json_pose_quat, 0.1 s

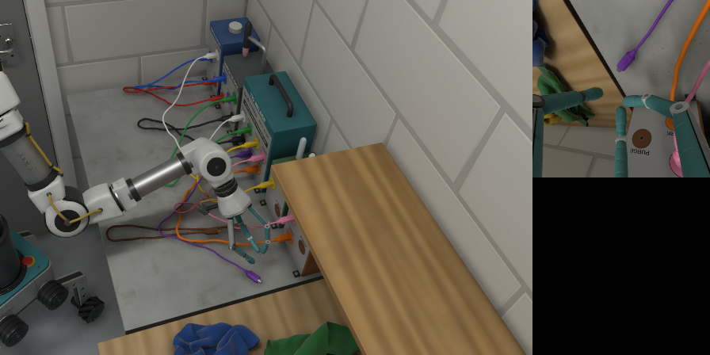R 334 -781 109, 6 -56 -83, 100 10 0, 22, tips 0 -35 199, 8 4 200, -7 4 200. Base. Camera -438 -1157 1372, 59 30 -75, 58 -81 13
{"arm": {"position": [0.334, -0.781, 0.109], "rotation": [0.218, 0.643, 0.708, -0.195], "gripper": 0.022, "thumb": [0.000, -0.035, 0.199], "index": [0.008, 0.004, 0.200], "middle": [-0.007, 0.004, 0.200]}, "base": [0.000, 0.000, 0.000]}

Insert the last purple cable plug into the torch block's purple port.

{"arm": {"position": [0.334, -0.781, 0.061], "rotation": [0.209, 0.673, 0.680, -0.204]}}
